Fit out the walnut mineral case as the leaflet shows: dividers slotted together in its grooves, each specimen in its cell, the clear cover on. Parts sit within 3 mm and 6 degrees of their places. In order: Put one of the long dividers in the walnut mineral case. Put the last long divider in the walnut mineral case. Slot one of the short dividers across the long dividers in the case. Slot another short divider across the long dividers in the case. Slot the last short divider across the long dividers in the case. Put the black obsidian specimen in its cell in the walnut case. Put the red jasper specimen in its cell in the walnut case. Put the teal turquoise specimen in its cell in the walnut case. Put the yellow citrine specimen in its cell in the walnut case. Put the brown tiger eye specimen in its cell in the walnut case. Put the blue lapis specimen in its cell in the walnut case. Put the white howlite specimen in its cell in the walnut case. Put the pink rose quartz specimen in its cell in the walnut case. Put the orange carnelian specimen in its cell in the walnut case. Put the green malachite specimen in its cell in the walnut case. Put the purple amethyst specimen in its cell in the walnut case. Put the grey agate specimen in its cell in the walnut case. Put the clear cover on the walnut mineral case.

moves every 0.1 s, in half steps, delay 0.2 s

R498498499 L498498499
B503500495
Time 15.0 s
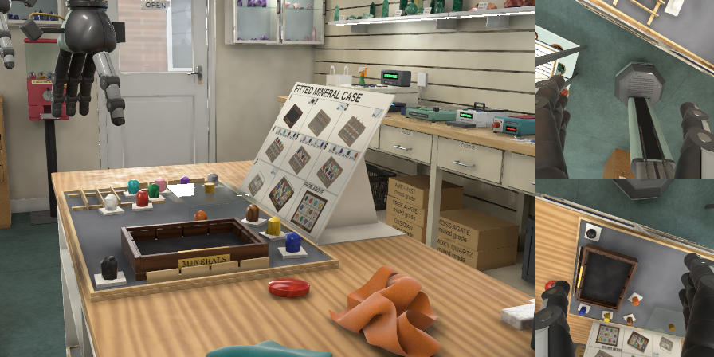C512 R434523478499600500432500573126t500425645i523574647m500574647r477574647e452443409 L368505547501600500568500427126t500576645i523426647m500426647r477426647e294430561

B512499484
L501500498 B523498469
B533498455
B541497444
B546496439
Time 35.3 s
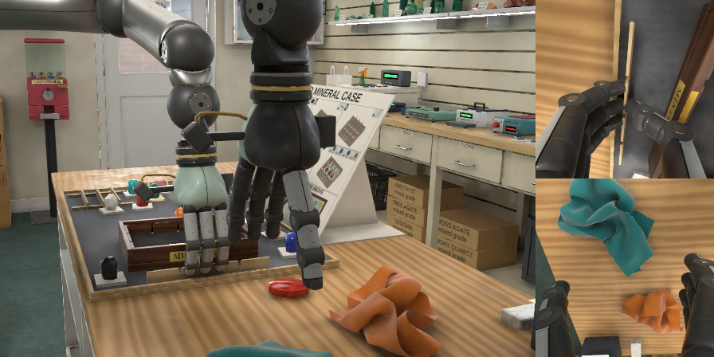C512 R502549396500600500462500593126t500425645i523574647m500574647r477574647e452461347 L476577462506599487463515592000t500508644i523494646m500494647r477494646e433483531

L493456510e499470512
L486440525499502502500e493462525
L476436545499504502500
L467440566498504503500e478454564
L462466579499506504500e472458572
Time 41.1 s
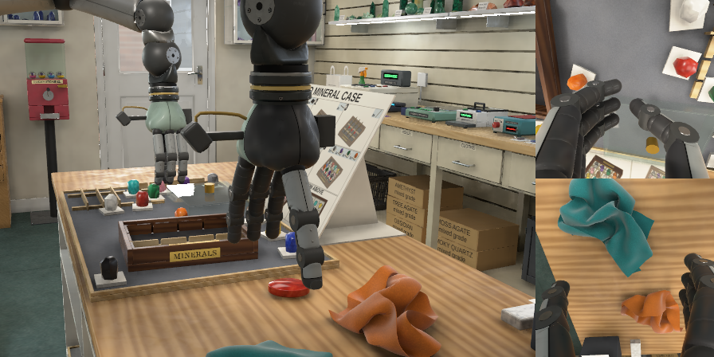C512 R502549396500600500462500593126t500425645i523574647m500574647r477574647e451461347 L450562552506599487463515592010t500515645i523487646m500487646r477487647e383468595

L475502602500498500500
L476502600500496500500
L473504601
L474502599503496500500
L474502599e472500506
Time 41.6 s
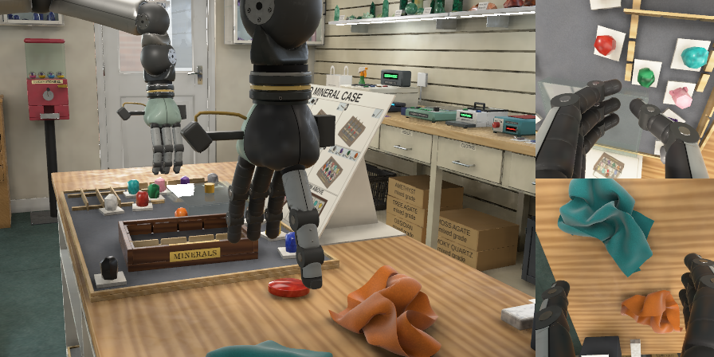C512 R502549396500600500462500593126t500425645i523574647m500574647r477574647e452461347 L443562580506599486461515591010t500515645i523487646m500487646r477487647e368470601

L474502596500498500500e486496502
L479502590500498500500
L483502568
L488500541503498500500
L493498520
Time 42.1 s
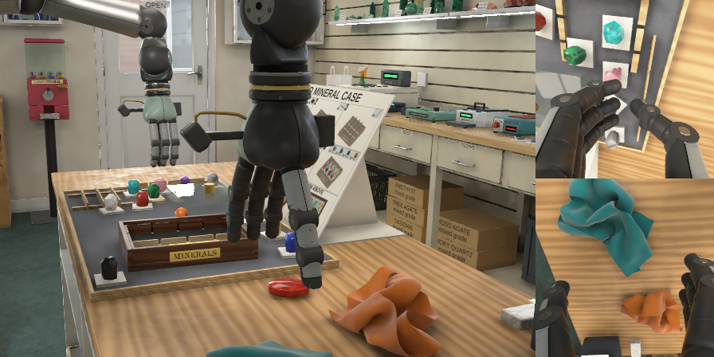C512 R502549396500600500462500593126t500425645i523574647m500574647r477574647e452461347 L438563605507599486459515590010t500515645i523487646m500487646r477487647e362470602

hold
L498498499
hold
hold
hold
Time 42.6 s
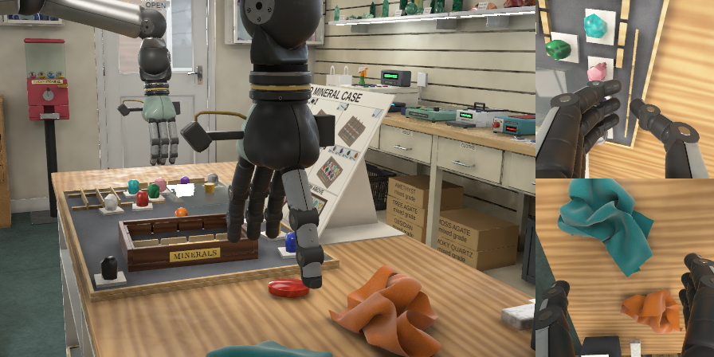C512 R502549396500600500462500593126t500425645i523574647m500574647r477574647e452461347 L437563608507599487458514590010t500515645i523487646m500487646r477487647e362470602

hold
L500500497
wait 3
L499512502
L499526504
L499534504
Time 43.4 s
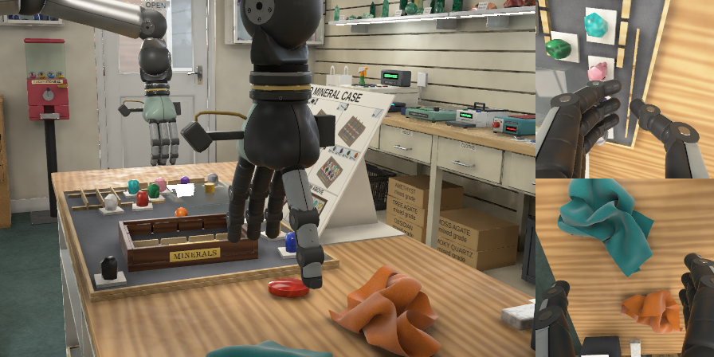C512 R502549396500600500462500593126t500425645i523574647m500574647r477574647e452461347 L437564607507599487458514590010t500515645i523487646m500487646r477487647e362471602

L499538502
L498538499
L498532499
L498522499
L496516499
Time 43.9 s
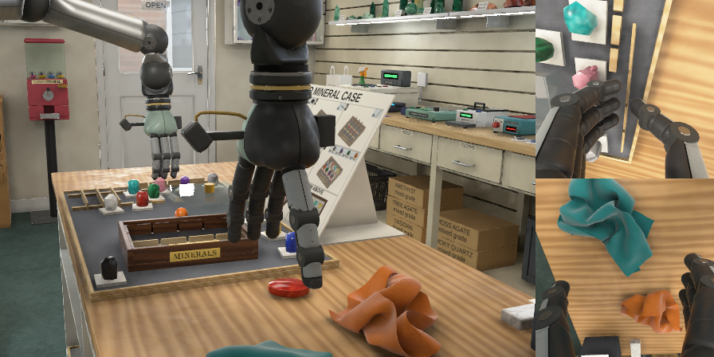C512 R502549396500600500462500593126t500425645i523574647m500574647r477574647e452461347 L438575608507599487458514590010t500515645i523487646m500487646r477487647e365475602

hold
hold
L498498499
hold
Lt500498500i500501500m500501500r500502500
Lt500495500i500505500m500505500r500505500
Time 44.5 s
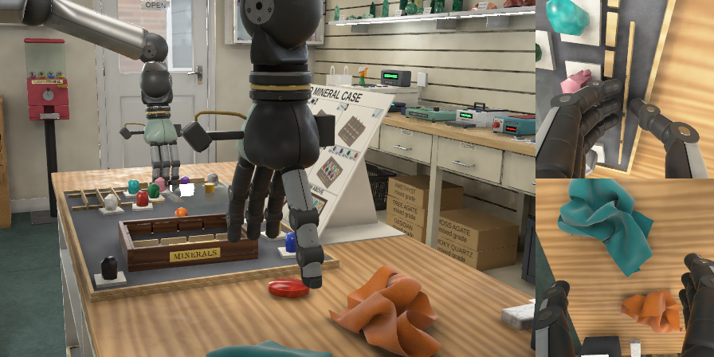C512 R502549396500600500462500593126t500425645i523574647m500574647r477574647e452461347 L437577608507599487458514590009t500515645i523487646m500487646r477488647e365476602

hold
Lt500495500i500505500m500505500r500505500
Lt500495500i500505500m500505500r500505500
Lt500495498i500502499m500502499r500503499
Lt500484491i500508496m500508496r500508496
Lt500474483i500513493m500513493r500514492
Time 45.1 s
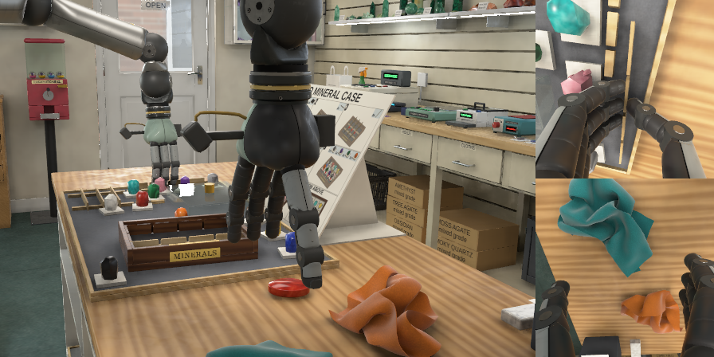C512 R502549396500600500462500593126t500425645i523574647m500574647r477574647e452461347 L437577608507599487458514590000t500510645i523492647m500493647r477493647e365476602

Lt500472481i500516492m500515492r500516492
Lt500472482i500516492m500516492r500516492
Lt500473483
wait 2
L498484499
L501466496
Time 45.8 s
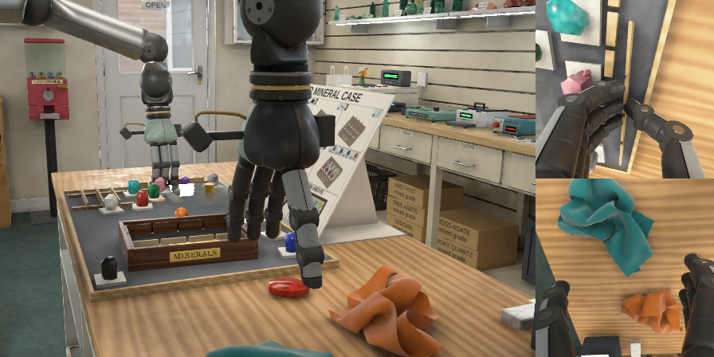C512 R502549396500600500462500593126t500425645i523574647m500574647r477574647e452461347 L437577608507599487458514590000t500508644i523493646m500493646r477494646e365476602

L503446480
L506434459500502500500e500472497
L512436431e509472495
L518448411499502502500e518476493
L521470400499504502500e529484492
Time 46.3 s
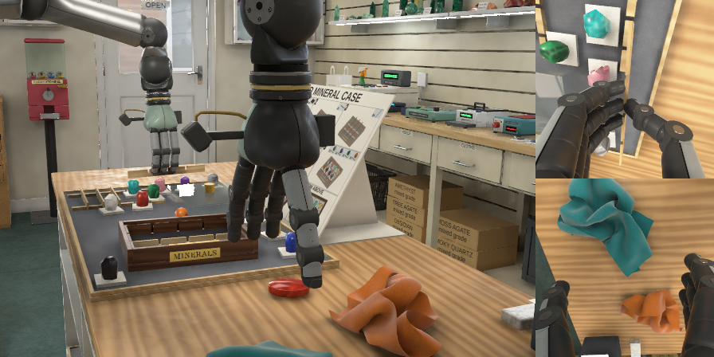C512 R502549396500600500462500593126t500425645i523574647m500574647r477574647e452461347 L439565602507599487459514590000t500508644i523493646m500493646r477494646e363470602

L522488396499504502500
L522498396499504502500
L521498397
L519498396497502500500
L519498396497504500500e557492478
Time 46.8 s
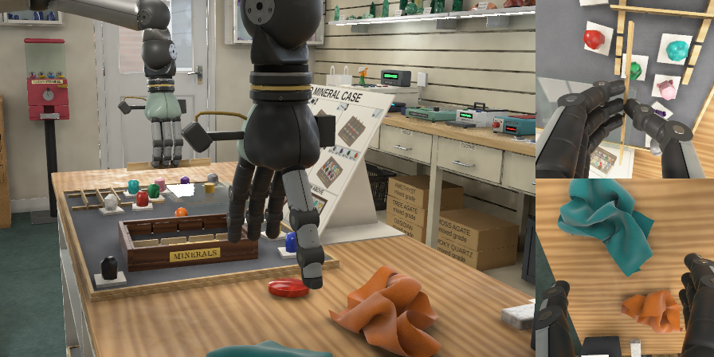C512 R502549396500600500462500593126t500425645i523574647m500574647r477574647e452461347 L445560574505599487462514591000t500508644i523493646m500493646r477494646e372468599

L520500399499504502500e564490473
L522500399499504502500e566494470
L521502397
L521502397499502502500
L520506399499504502500
